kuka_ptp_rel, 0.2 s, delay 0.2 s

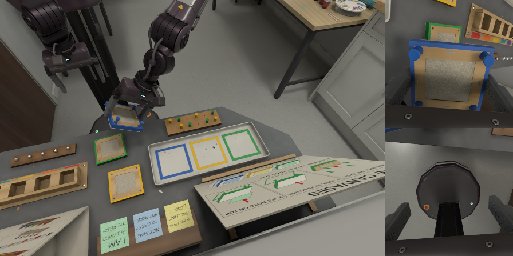R joints 131 1 -131 130 -36 11 -151, 298 -30 971, 0 0 -100, 0 -100 0, 110. L joints 81 51 -105 105 -37 13 -38, 450 56 932, 0 -65 -76, -3 -76 65, 98. Torso joints 792. Base. Camera 873 77 1415, -50 26 -83, 43 90 2

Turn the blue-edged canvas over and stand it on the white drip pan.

L: PTP_REL {A1 -3.18, A2 2.06, A3 2.12, A4 0.09, A5 5.60, A6 5.12, A7 -0.27}
L: GRIP(87.6)
